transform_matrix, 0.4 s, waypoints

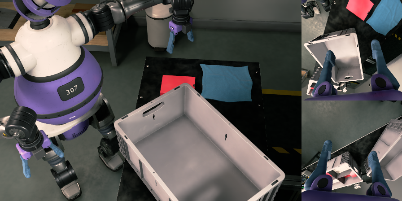R 521 -260 452, 0 0 -100, 0 100 0, 100. L 368 435 451, 0 0 -100, 0 100 0, 100. Camera 1204 -295 1396, -54 36 -76, 61 79 -5
right matrix: -1.000 0.001 0.001 0.521 0.001 1.000 0.000 -0.260 -0.001 0.000 -1.000 0.452; gripper: 0.100
left matrix: -1.000 0.000 0.000 0.368 0.000 1.000 0.000 0.435 0.000 0.000 -1.000 0.451; gripper: 0.100

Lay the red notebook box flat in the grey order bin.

right matrix: -1.000 0.001 0.000 0.521 0.001 1.000 0.000 -0.260 0.000 0.000 -1.000 0.484
left matrix: -1.000 0.000 0.000 0.368 0.000 1.000 0.000 0.435 0.000 0.000 -1.000 0.483
